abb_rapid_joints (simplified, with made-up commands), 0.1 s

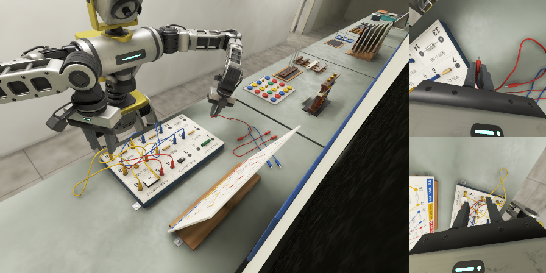R joints 116 66 -96 122 -71 100 117, 346 -259 1045, 0 -1 -100, -87 -50 0, 38. L joints 88 64 -96 120 98 -89 12, 330 246 899, -21 -5 -98, 66 72 -19, 11. Torso joints 386. Base. Camera 779 -411 1470, -44 60 -67, 74 66 11
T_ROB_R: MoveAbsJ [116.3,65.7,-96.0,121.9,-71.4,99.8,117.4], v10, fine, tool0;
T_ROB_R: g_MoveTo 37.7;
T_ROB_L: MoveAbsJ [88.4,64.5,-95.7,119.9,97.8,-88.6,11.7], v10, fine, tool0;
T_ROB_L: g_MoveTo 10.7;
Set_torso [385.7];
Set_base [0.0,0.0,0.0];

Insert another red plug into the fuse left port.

T_ROB_R: MoveAbsJ [116.4,65.7,-96.0,121.9,-71.3,99.9,117.4], v10, fine, tool0;
T_ROB_L: MoveAbsJ [88.8,66.4,-95.0,125.0,96.7,-86.4,-2.3], v300, fine, tool0;
T_ROB_L: g_MoveTo 0.0;
Set_base [0.0,0.1,0.0];
